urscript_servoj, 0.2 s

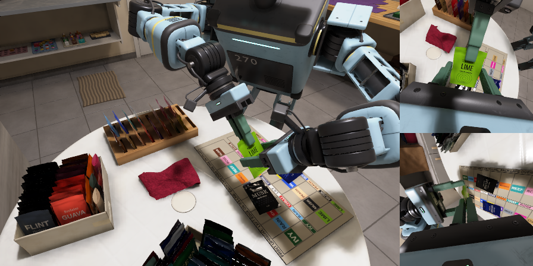R joints 139 9 -97 82 105 -42 89, 581 146 183, 20 68 -71, -22 -67 -71, 5. L joints 115 39 -64 73 120 -92 -70, 592 176 161, -21 -69 -70, -96 29 0, 63. Torso joints 254. Base. Camera 991 267 570, -64 -39 -66, -52 85 0
servoj([2.4280, 0.1644, -1.6971, 1.4392, 1.8262, -0.7300, 1.5511]) # right
rq_move(243) # right
servoj([2.0101, 0.6813, -1.1103, 1.2685, 2.0958, -1.6090, -1.2242]) # left
rq_move(108) # left
set_torso([0.254])
set_base([0.000, 0.000, 0.0000])

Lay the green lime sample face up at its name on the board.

rq_move(210) # right
rq_move(115) # left
set_base([0.000, 0.000, 0.0003])
